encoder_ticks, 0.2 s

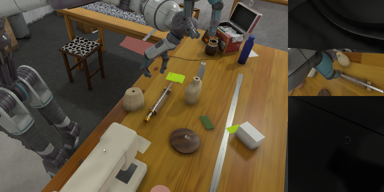R joints 123 9 -101 65 121 -110 -90, 701 10 1310, 24 -48 -84, -83 35 -43, 32, tips 21 32 153, 30 84 154, 6 85 155. L joints 67 47 -59 102 102 -103 -102, 546 206 984, 7 -4 -100, 90 44 5, 43, tips 22 -26 153, 30 -90 155, 6 -90 154. Torso joints 544. Base. Camera 657 -584 1602, -14 70 -70, 97 23 3
3445,2147,896,2792,3426,795,1027,32,21,32,153,30,84,154,6,85,155,2807,2585,1374,3205,3209,875,882,43,22,-26,153,30,-90,155,6,-90,154,544,0,0,2048

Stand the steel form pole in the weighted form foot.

3421,2159,918,2765,3446,775,871,32,21,32,153,30,84,155,6,85,155,2863,2544,1260,3165,3194,860,740,43,22,-26,153,30,-91,155,6,-90,154,545,0,0,2048
